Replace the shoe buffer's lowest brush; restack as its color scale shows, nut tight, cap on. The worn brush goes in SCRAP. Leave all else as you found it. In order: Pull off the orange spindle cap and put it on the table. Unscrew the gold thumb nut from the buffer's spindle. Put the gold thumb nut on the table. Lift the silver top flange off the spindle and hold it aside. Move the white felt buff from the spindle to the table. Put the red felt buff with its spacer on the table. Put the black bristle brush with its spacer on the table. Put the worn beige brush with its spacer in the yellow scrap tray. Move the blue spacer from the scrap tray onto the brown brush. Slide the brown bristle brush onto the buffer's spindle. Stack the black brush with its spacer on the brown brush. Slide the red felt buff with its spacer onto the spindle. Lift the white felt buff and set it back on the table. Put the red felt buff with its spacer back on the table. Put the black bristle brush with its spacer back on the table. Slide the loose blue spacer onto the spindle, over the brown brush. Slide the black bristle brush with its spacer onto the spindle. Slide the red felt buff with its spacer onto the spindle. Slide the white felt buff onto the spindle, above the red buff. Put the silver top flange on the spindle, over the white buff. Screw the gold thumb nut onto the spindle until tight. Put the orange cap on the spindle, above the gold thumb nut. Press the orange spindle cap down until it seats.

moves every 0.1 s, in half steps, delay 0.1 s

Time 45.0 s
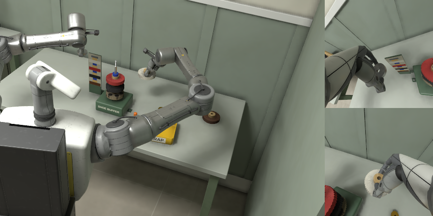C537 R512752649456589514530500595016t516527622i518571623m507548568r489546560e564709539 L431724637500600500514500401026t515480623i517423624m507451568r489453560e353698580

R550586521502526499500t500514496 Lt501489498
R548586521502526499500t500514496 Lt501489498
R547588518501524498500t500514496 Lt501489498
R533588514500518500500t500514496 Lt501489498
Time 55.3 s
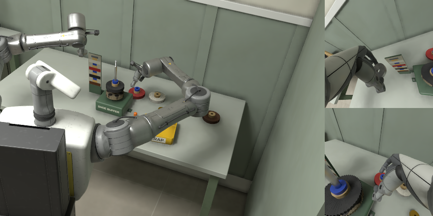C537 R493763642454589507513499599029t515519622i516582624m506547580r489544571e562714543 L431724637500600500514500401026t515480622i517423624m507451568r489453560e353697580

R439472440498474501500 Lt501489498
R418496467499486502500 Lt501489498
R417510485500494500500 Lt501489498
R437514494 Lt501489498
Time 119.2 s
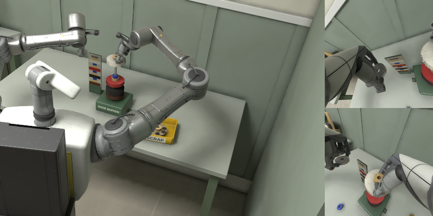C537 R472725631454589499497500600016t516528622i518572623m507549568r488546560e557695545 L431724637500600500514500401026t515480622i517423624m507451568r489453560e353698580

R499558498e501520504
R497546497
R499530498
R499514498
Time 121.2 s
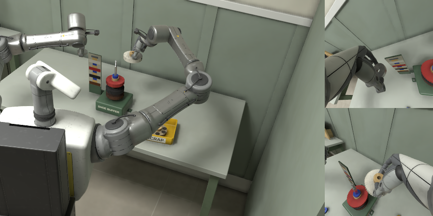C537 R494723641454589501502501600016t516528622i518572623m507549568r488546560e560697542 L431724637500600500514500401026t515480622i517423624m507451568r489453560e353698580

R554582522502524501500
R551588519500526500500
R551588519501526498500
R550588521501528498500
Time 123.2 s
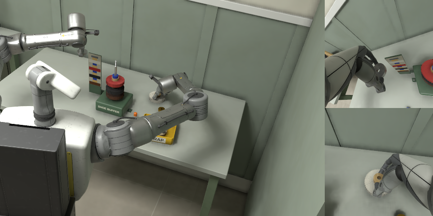C537 R528791656461589525554500584016t516528622i518572623m507549568r488546560e561720543 L431724637500600500514500401026t515480622i517423624m507451568r489453560e353697580

hold
hold
R497494497t500499500i500501500
R497474497t500497500i500503500
R492452493500498500500t499493500i499507500m500499504r500499503
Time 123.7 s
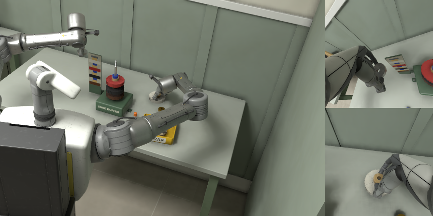C537 R528790656461589525554500584019t516526622i518575623m507549568r488546560e561720543 L431724637500600500514500401026t515480622i517423624m507451568r489453560e353697580

R470436481500488500500m500498507r501498506
R450428466500478500500m500498508r501497507
R434428455500470500500t500499500m500499508r501498507
R429428451500468500500r500499505
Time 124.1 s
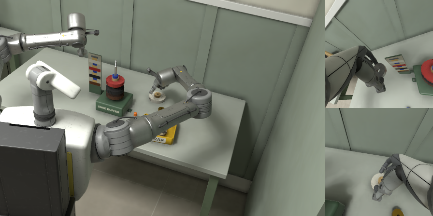C537 R521776651459589521545500589028t515520622i517581623m507547575r489543567e564714540 L431724637500600500514500401026t515480622i517423624m507451568r489453560e353697580

R426430453500466500500m500501504
R423430452500466500500
R423428450499466502500r500500501
R423430452498466501500
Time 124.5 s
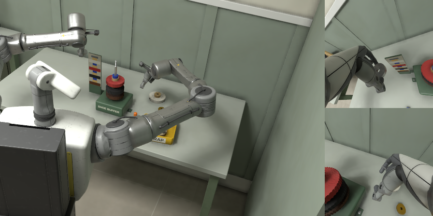C537 R505761641456589511522499598028t515520622i517581623m507547580r489543571e566709536 L431724637500600500514500401026t515480622i517423624m507451568r489453560e353697580

R418438454498468499500
R410450458500472500500
R404478471499480502500e473492534
R406504486e463498545
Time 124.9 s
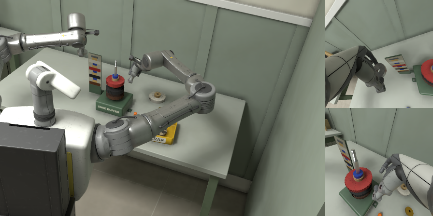C537 R487750632455589501500499600028t515520622i517581623m507547580r489543571e565705538 L431724637500600500514500401026t515480622i517423624m507451568r489453560e353697580

R425514494
R451512496
R476506495
hold
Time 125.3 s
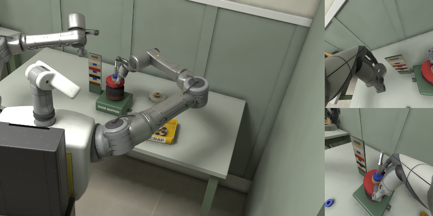C537 R473753631454589499498500600028t515520622i517581623m507547580r489543571e559705545 L431724638500600500514500401026t515480622i517423624m507451568r489453560e353697580

hold
hold
R496498501t500501500i500499500
R493498502t500504500i500495500
hold
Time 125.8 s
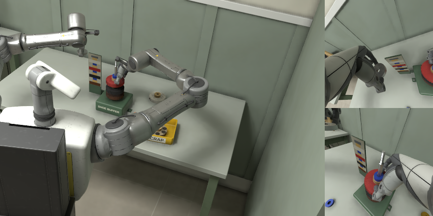C537 R472753631454589499498500600028t515520622i517581623m507547580r489543571e559705545 L431724637500600500514500401026t515480622i517423624m507451568r489453560e353697580

Rt501504500i501495500
Rt501504500i501495500
Rt501504500i501495500
Rt500504500i500496500
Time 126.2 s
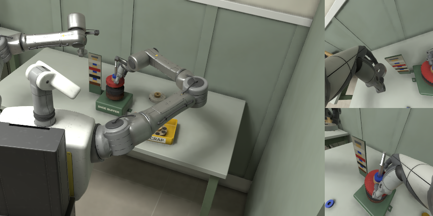C537 R472753631454589499498500600020t515525622i518575623m507547580r489543571e559705546 L431724637500600500514500401026t515480622i517423624m507451568r489453560e353697580

Rt499500500i500499500
Rt500505499i500495498m500500499r500501499
Rt501510497i502490496m500500496r500500497
Rt501514497i502487495
Rt500508498i501492497m500500497r500500497
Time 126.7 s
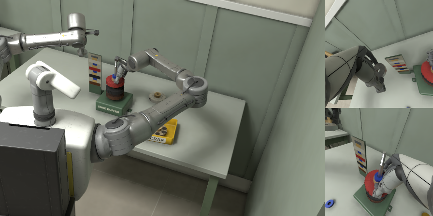C537 R472753631454589499498500600016t516527622i518572623m507547579r489544570e559705546 L431724637500600500514500401026t515480622i517423624m507451568r489453560e353697580

Rt500506499i501495499m500500497r500500497
R499494498t500505499m500500497r500500497
R499476498t500506499m500500497r500500497
R497452497t500506499m500500497r500501497
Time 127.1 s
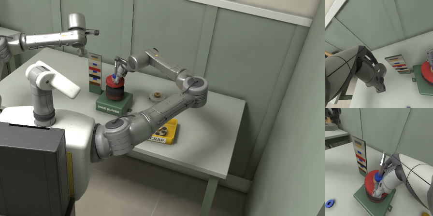C537 R472753631454589499498500600016t516527622i518572623m507548574r489543566e559705546 L431724637500600500514500401026t515480622i517423624m507451568r489453560e353697580

R497426497
R497406497t500506499m500500497r500501497
R497394497t500507498i501492497m500500497
R496394499t500509498i501491497r500501498
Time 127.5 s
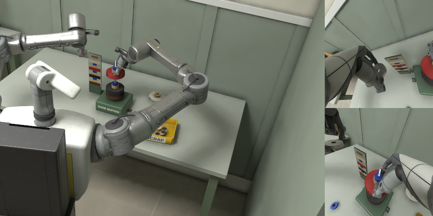C537 R472738631454589500498500600016t516527622i518572624m507548571r489544563e558699545 L431724637500600500514500401026t515480622i517423624m507451568r489453560e353697580

R498402499t500510497i501490496m500501498r500501499
R498418499t501511497i502489496r500502499e484466506
R505448506t501513497i502487495
R516474517t500513497
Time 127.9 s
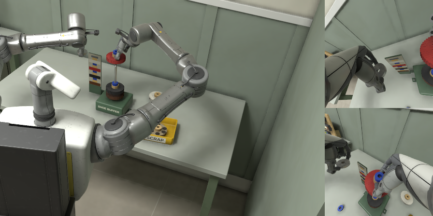C537 R472718631454589499498500600016t516528622i518572623m507548568r489546561e556691545 L431724637500600500514500401026t515480622i517423624m507451568r489453560e353697580

R535498538t501513497
R550514557t500513497
R556530565500502500500t500513497
R555548560500508500500t500513497
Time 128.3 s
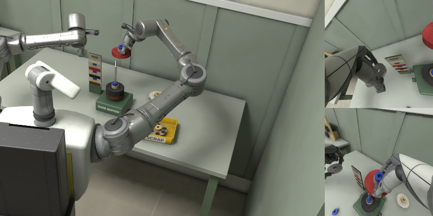C537 R479716639454589499498500600016t516528622i518572623m507549568r489547560e554692547 L431724637500600500514500401026t515480622i517423624m507451568r489453560e353697580

R543568546502514501500t500513497
R532584533502518499500t500513497
R524594524501522498500t500513496
R519596520501522498500t500513496
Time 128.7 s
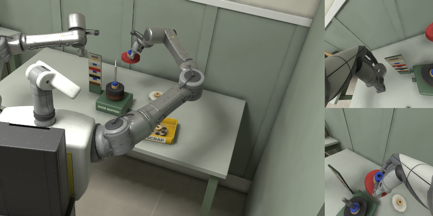C537 R489731651454589503507500600016t516528622i518572623m507549568r489547560e554700549 L431724637500600500514500401026t515480622i517423624m507451568r489453560e353697580

R517598520502522499500t500513496
R518598518502520501500t500513497e495530509
R520598518500520500500t500513497
R520594518501522498500t500513497
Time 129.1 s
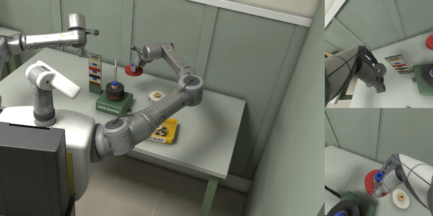C537 R494753656455589510522500597016t516528622i518572623m507549568r489547560e555707550 L431724637500600500514500401026t515480622i517423624m507451568r489453560e353697580

R518596518501522498500t500513497
R516596517500520500500t500513497
R512592514502514501500t500513497
R507586506502508499500t500513496
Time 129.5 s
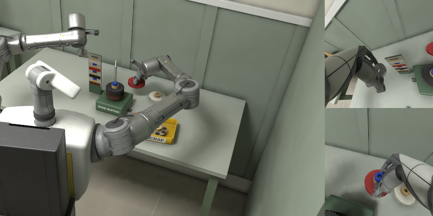C537 R499775661457589516537501593016t516528622i518572623m507549568r489547560e552714553 L431724637500600500514500401026t515480622i517423624m507451568r489453560e353697580

R502564501501504498500t500513496
R501538498t500513496
R497518497t500513497
Rt500513497
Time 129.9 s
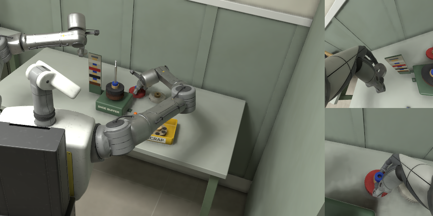C537 R500790662458589518540500591016t516528622i518572623m507549568r489547560e550722555 L431724637500600500514500401026t515480622i517423624m507451568r489453560e353697580

Rt500513497
Rt500513497
Rt500513496
Rt500513496
Rt500507499i501493498
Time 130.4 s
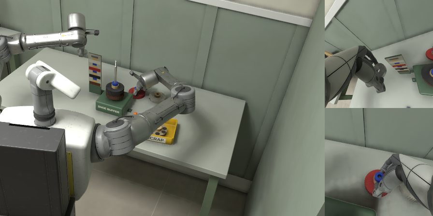C537 R500791662458589519541500591016t516528622i518572623m507549568r489547560e549722555 L431724637500600500514500401026t515480622i517423624m507451568r489453560e353697580

R499498498t500500501i500499500
Rt500499500i500501500
hold
Rt500499499i500501499
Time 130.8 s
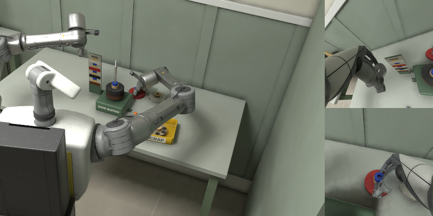C537 R500791663458589519541500591018t516526623i517573624m507549568r489547560e549722555 L431724637500600500514500401026t515480622i517423624m507451568r489453560e353697580

hold
R499486498t499495500i499505500m500500501
R497466497t499493500i499508500m500499506r500498505
R495438490500498500500t499494500m500498508r500497507
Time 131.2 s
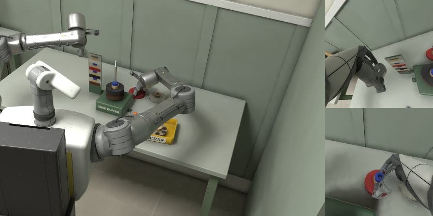C537 R500790663458589519541500591021t515525622i517575623m507549568r489547560e550722555 L431724638500600500514500401026t515480622i517423624m507451568r489453560e353697580

R490414478500492500500t500498500m500498508r500498508
R485414458500484500500m500500506r500499506
R476428432500472500500
R473444417500464500500m499501503r500500502
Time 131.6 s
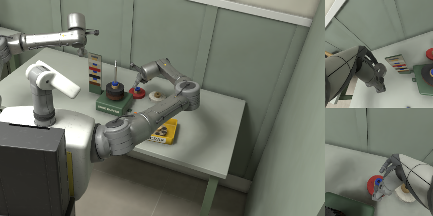C537 R498774658457589516535500594028t515520622i516582623m507546577r489544569e554714551 L431724637500600500514500401026t515480622i517423624m507451568r489453560e353697580

R470448412499462502500r500500501
R463454416498464501500m500500501
R452462423498466499500
R434478441500474500500
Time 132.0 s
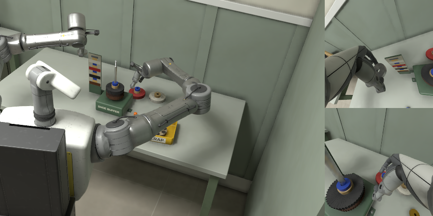C537 R492763640454589505510500599028t515520622i516582623m506547580r489544571e563710541 L431724637500600500514500401026t515480622i517423624m507451568r489453560e353697580

R419500465499486502500e480496523
R419514484
R439514494
R464508495500498500500
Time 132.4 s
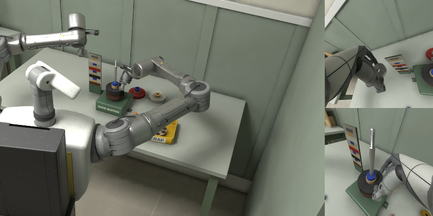C537 R476763631454589499498500600028t515520622i516582623m507547580r489544571e561708544 L431724637500600500514500401026t515480622i517423624m507451568r489453560e353697580

R487502496
R497498497
hold
hold
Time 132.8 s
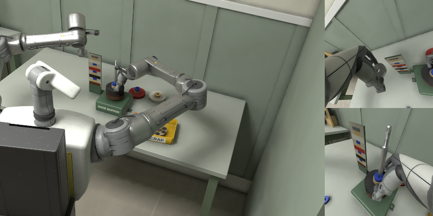C537 R472764631454589499497500600028t515520622i516582623m507547580r489544571e559709546 L431724637500600500514500401026t515480622i517423624m507451568r489453560e353697580

Rt500503500i500497500
R497498497t501504500i501496500
Ri501496500
Rt501504500i501496500
Rt500504500i500496500
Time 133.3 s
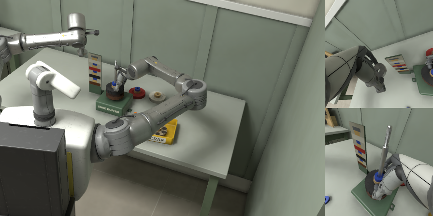C537 R472764631454589499497500600023t515523622i517578623m507547580r489544571e559709546 L431724637500600500514500401026t515480622i517423624m507451568r489453560e353697580

Rt501504500i500496500
Rt501504500i500496500
Rt500499500i500496500
Rt500502500i500498500
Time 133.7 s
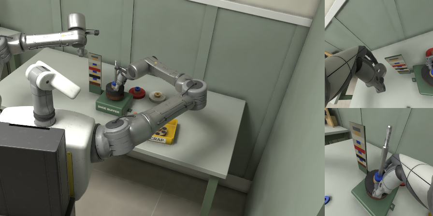C537 R472764631454589499497500600017t516527622i517574623m507547580r489544571e559709546 L431724637500600500514500401026t515480622i517423624m507451568r489453560e353697580

Rt500508498i501493497m500500497r500500498
Rt501514497i502489496r500500497
Rt500509498i501492497m500500496r500500497
Rt500504499i501496499m500500497r500500497
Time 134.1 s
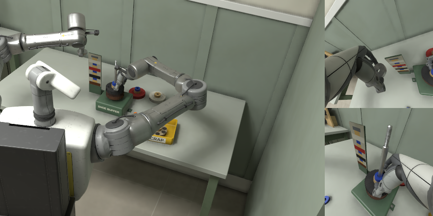C537 R472764631454589499497500600015t516529622i518573623m507547577r489544569e559709546 L431724637500600500514500401026t515480622i517423624m507451568r489453560e353697580

R499494498t500504499m500500497r500500497
R499476498t500504499m500500497r500500497
R497450497t500505499m500500497r500500497
R496420499
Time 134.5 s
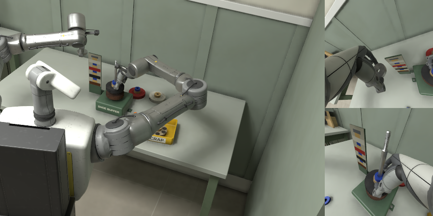C537 R472761631454589499497500600016t516528622i518573623m507547574r489544565e559708546 L431724638500600500514500401026t515480622i517423624m507451568r489453560e353697580

R498396499t500505499m500500497r500501497
R499386498t500506499i500494498m500500497
R496386499t501508498i501493497m500500497r500501498
R496388499t500509498i501491497m500501498r500501498
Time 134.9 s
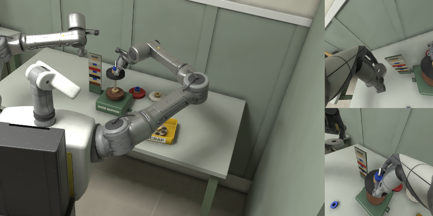C537 R472739631454589499497500600016t516528622i518573623m507547570r489545562e558700545 L431724637500600500514500401026t515480622i517423624m507451568r489453560e353697580

R498390499t501510497i502490496m500501498e484456504
R499406498t501512497i502489496r500502499
R503430497t501512497
R523464499t501514497i502487496
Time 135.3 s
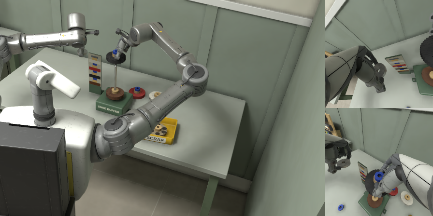C537 R472717631454589499497500600015t516529622i518573623m507548568r489546560e556690545 L431724637500600500514500401026t515480622i517423624m507451568r489453560e353697580

R548494502t501513497
R577516502t501513497
R594528501500504500500t501513496
R586552499500510500500t501513496i502487495
